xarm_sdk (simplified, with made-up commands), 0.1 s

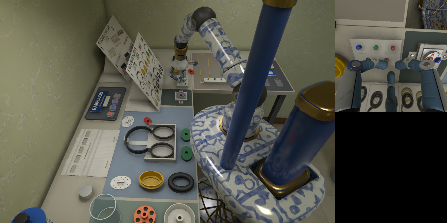R 612 -40 46, 0 0 -100, -55 84 0, 20, tips 0 -18 133, 15 9 133, -16 9 133. Base. Camera -355 527 843, 65 -33 -69, -45 -89 0
arm.set_servo_cartesian([612.1, -39.8, 46.1, 180.0, -0.3, -146.8])
arm.set_gripper_position(117)
arm.move_thumb(0.0, -17.6, 133.0)
arm.move_index(15.2, 8.7, 132.8)
arm.move_middle(-15.8, 9.0, 132.7)
base.move(0.0, 0.0, 0.0)

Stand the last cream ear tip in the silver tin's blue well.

arm.set_servo_cartesian([622.9, -44.3, 41.0, 180.1, 0.2, -145.8])
arm.set_gripper_position(121)
arm.move_index(15.3, 8.9, 132.7)
arm.move_middle(-16.3, 9.7, 132.7)
